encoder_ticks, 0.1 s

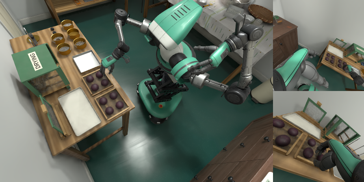R joints 125 42 -92 119 -124 76 -100, 579 -43 75, 19 6 -98, 98 8 20, 22, tips 15 28 124, 23 65 125, 7 65 125, -10 40 66, -22 40 60. L joints 75 116 31 109 -48 110 -74, 244 286 432, 45 -63 -63, -66 -72 24, 96, tips 15 12 123, 21 -106 124, 4 -106 125, -13 -107 122, -28 -104 102. Torso joints 86. Base. Camera 699 576 891, -27 -43 -86, -91 41 8
3468,2520,996,3407,633,2911,907,22,15,28,124,23,65,125,7,65,125,-10,40,66,-22,40,60,2906,3362,2400,3285,1504,3296,1206,96,15,12,123,21,-106,124,4,-106,125,-13,-107,122,-28,-104,102,86,0,0,2048

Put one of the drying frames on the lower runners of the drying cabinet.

3469,2547,991,3421,633,2893,866,22,15,28,124,23,65,125,7,65,125,-10,41,66,-21,40,59,2906,3362,2400,3285,1503,3296,1206,96,15,12,123,21,-106,124,4,-106,125,-13,-107,122,-28,-104,102,86,0,0,2048
